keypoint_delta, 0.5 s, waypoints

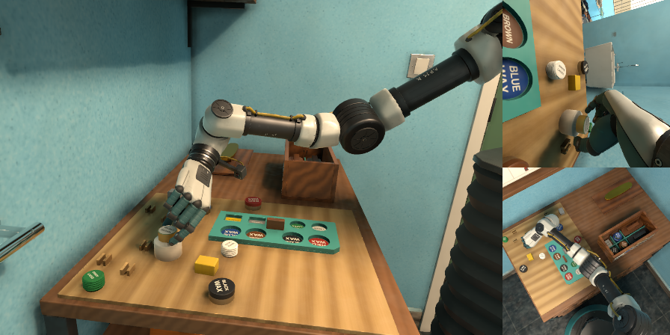R -139 334 585, -59 76 -26, 39 0 -92, 33, tips 15 14 124, 15 80 125, 6 44 74, -10 40 66, -21 39 60. Base. Camera 395, 2 32 95, 100 -5 0

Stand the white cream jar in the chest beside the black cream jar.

R500500500505500488495500512t500509500i500490500m500500500r500500499l500500500 B500500500
